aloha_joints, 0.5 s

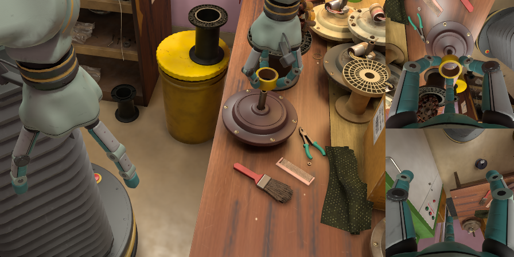R joints 112 0 -92 84 -103 110 138, 444 87 264, 0 0 -100, 0 100 0, 142, tips 0 -82 147, 71 41 147, -71 41 147. L joints 89 84 -81 106 -129 121 -108, 379 499 158, 0 0 -100, 0 -100 0, 40, tips 0 29 146, 23 -13 146, -25 -14 146. Torso joints 310. Camera 802 29 700, -54 37 -75, 56 83 1
[1.550, 1.460, -1.406, 1.858, -2.257, 2.112, -1.893, 0.28, 0.000, 0.029, 0.146, 0.023, -0.013, 0.146, -0.025, -0.014, 0.146, 1.954, 0.004, -1.611, 1.463, -1.805, 1.916, 2.403, 1.00, 0.000, -0.082, 0.147, 0.071, 0.041, 0.147, -0.071, 0.041, 0.147, 0.310]

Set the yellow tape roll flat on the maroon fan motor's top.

[1.527, 1.475, -1.411, 1.863, -2.244, 2.071, -1.881, 0.18, 0.000, 0.018, 0.143, 0.011, -0.006, 0.141, -0.012, -0.007, 0.141, 1.954, 0.004, -1.611, 1.463, -1.805, 1.916, 2.403, 1.00, 0.000, -0.082, 0.147, 0.071, 0.041, 0.147, -0.071, 0.041, 0.147, 0.310]
